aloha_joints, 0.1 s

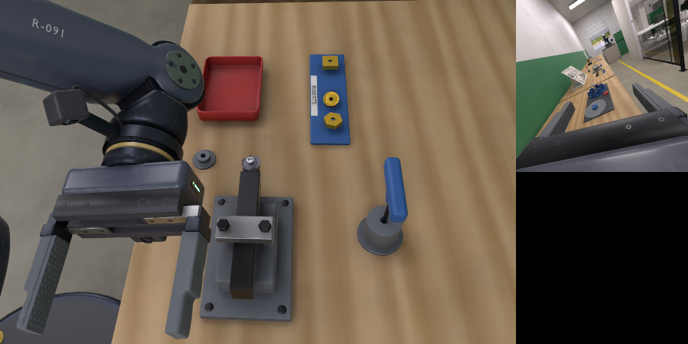R joints -22 40 96 -67 106 -30, 435 -62 226, -9 -99 -7, -98 10 -18, 110. Torso joints 526. Base. Camera 568 -170 559, -5 57 -82, 100 0 -6
[-0.385, 0.690, 1.671, -1.176, 1.843, -0.527, 1.00, 0.526, 0.000, 0.000, 0.000]

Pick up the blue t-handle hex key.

[-0.385, 0.691, 1.670, -1.176, 1.844, -0.526, 1.00, 0.526, 0.000, 0.000, 0.000]
